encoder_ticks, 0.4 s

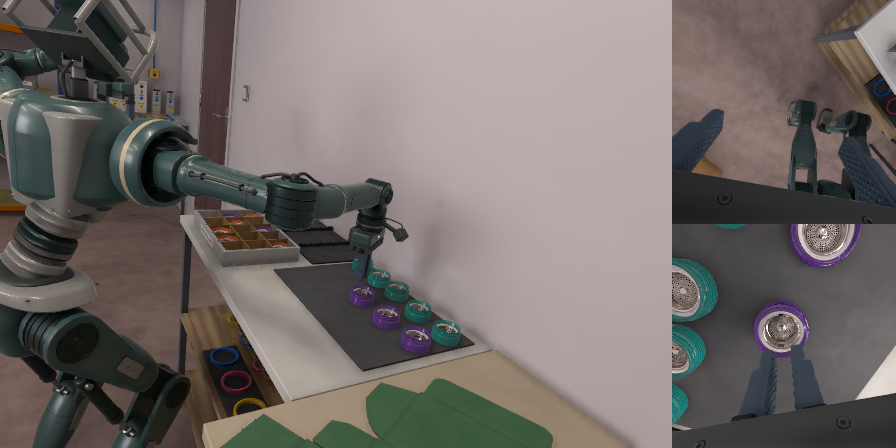R joints 90 95 -93 89 -90 87 -98, 337 -593 76, 0 0 -100, -100 -2 0, 15. L joints 140 64 -109 111 119 -107 47, 358 302 301, 0 0 -100, 0 -100 0, 110. Torso joints 315. Base. Camera -597 -900 499, 88 37 -30, 43 -89 15
3077,3133,990,3059,1025,3043,939,15,3640,2776,806,3306,3406,830,2588,110,315,0,0,2048

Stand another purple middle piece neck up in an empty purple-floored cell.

3071,3131,984,3053,1025,3031,934,15,3640,2776,806,3306,3406,830,2588,110,315,0,0,2048
